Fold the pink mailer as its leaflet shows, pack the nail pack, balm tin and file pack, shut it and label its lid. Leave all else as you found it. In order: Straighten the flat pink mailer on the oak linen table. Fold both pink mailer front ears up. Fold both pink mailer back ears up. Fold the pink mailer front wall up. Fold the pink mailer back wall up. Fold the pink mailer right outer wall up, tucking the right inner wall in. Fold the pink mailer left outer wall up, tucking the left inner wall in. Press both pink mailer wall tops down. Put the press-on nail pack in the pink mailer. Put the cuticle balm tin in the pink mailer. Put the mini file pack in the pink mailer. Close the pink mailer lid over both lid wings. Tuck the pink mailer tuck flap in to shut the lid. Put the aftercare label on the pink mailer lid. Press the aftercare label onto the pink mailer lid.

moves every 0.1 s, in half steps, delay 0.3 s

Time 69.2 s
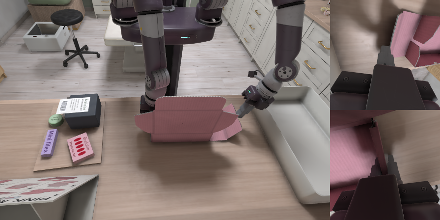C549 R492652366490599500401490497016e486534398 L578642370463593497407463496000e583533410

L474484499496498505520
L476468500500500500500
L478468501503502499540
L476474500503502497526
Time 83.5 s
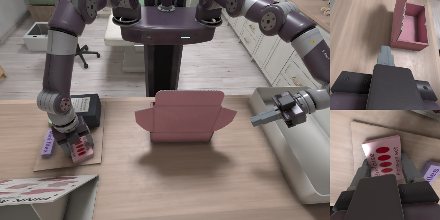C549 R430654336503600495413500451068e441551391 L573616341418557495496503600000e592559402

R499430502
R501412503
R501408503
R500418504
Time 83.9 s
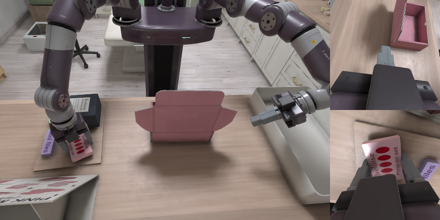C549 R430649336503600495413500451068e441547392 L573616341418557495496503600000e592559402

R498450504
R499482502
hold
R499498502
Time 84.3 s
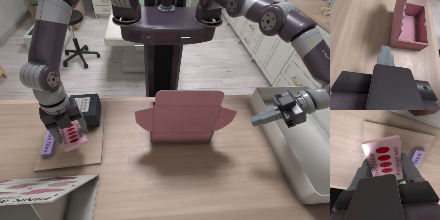C549 R430631337503600495413500451068e442534396 L573616341418557495496503600000e592559402

R504496506500502500500
R526496530500508500500
R551496556500514500500
R573494571500516500500 L500498504
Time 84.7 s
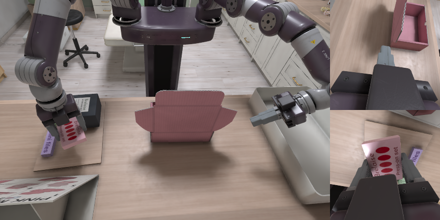C549 R430629337503600496413500451068e442533396 L573616341418557495496503600000e592559402

R587492575500516500500
R598494569501516498500
R604496561501516498500
R606496551503516497500
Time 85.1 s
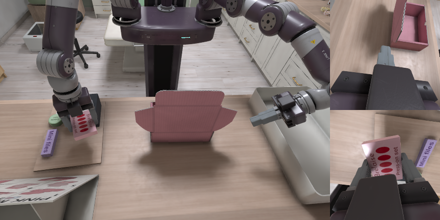C549 R440628346502600494409499459068e448524400 L573616341418557495496503600000e592559402

R611494542502516496500
R616494531501518498500
R618496521501518498500
R618498512501516498500
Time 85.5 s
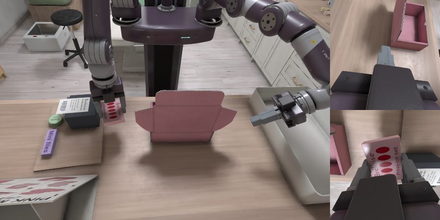C549 R462627359501600494405499470068e461516406 L574616341418557495496503600000e592560402

R618498506499516497500
R619496504500516496500
R620496502500516496500
R618496501501514498500
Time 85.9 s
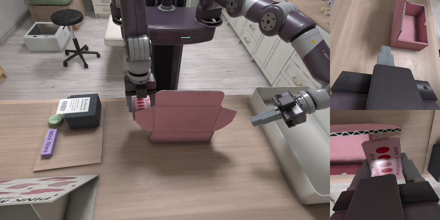C549 R487627363500600495401499483068e476515409 L574616341418557495496503600000e592560402

R616502502501510498500
R608518503
R592538505
R556556502
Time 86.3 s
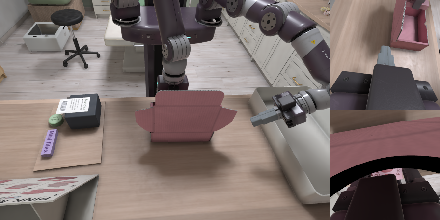C549 R513626363499600495400499495068e490519410 L574616341418557495496503600000e592559402

R522570501
R504578502
R500576500
R497562501
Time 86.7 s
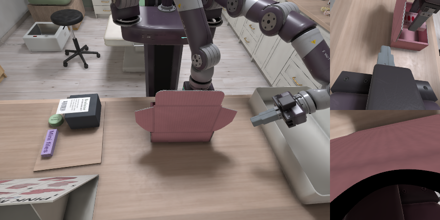C549 R532634363499600495400499497068e502530409 L574616341418557495496503600000e592559402

R497546501
R497528501
R497516501498500499510
R499506502498500499507
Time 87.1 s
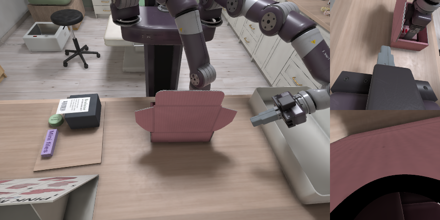C549 R533650363500600495400500497068e504542405 L574616341418557495496503600000e592559402

R499500502500500500500
hold
hold
hold
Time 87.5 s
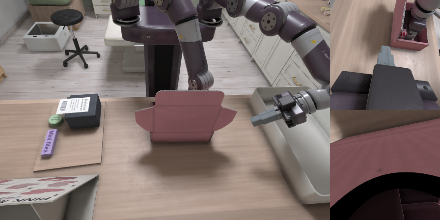C549 R533654363500600494400500497075e505545404 L574616341418557495496503600000e592559402

hold
hold
R497498503
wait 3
R497474501
R497448501
R497422501
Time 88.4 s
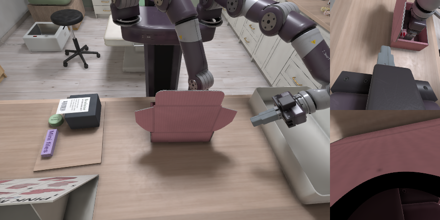C549 R533654363500600495400500497075e505545404 L574616341418557495496503600000e592559402

R492408503
R468420503
R438442505
R410460505502506501500
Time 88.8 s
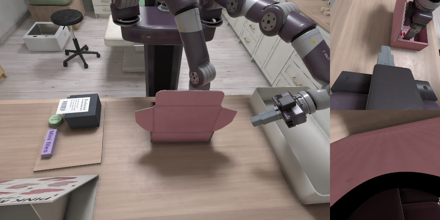C549 R533642363500600494400500497075e502533408 L574616341418557495496503600000e592559402

R387472506502514501500
R378482506502524501500
R376486507502534501495
R374490506502540501500
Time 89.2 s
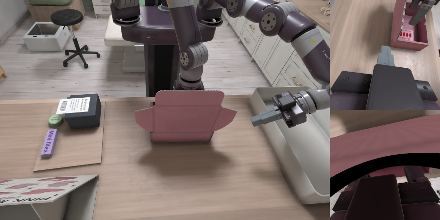C549 R518630364501600494400501500075e491521409 L574616341418557495496503600000e592560402

R374492506502540501500
R377494505502540501500
R375496504502540501500
R375498504502540501500
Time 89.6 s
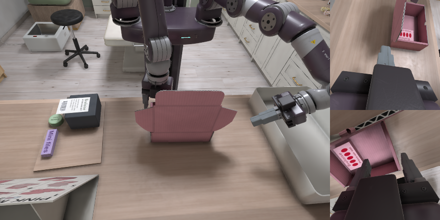C549 R492628365500600495403501525070e476515409 L574616341418557495496503600000e592560402

R375498504502540501500
R375498504502540501500
R376500502502540501500
R376502502502540501500
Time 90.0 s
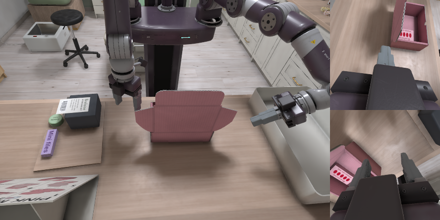C549 R469627366500600496413502549070e465513409 L574616341418557495496503600000e592560402

R376502502502540501500
R376502502502540501500
R377502501502540501500
R375502500501540503500
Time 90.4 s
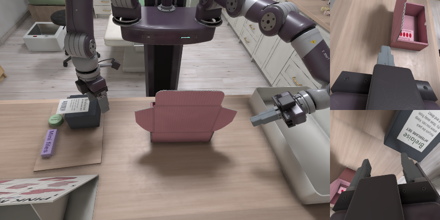C549 R442627366500600498431502573070e449514409 L574616341418557495496503600000e592560402

R379502500501540503500
R397502499500540500500
R420504501500536500500
R453502501501524503500
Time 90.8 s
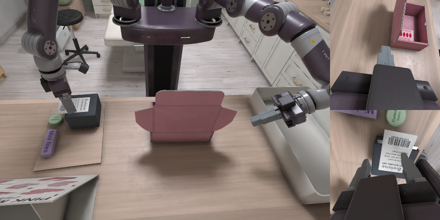C549 R416628366501600499456501590070e435519410 L573616341418557495496503600000e592560402

hold
R499498502
hold
hold
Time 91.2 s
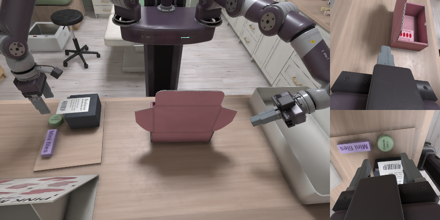C549 R399629366501600500479500598070e425524410 L573616341418558495496503600000e592560402

hold
R502498501
hold
hold
hold
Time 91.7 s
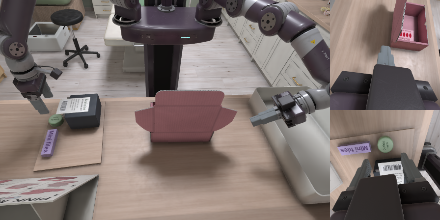C549 R399629366500600500480500598070e425524410 L573616341418557495496503600000e592560402

R496538505
R492578507
R493590506
R495580502
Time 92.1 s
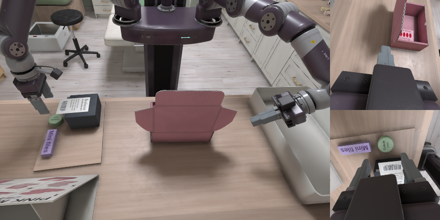C549 R399629366500600500480500598070e425524410 L573616341418557495496503600000e592560402

R497564503
R500546504
R501526503
R500512500
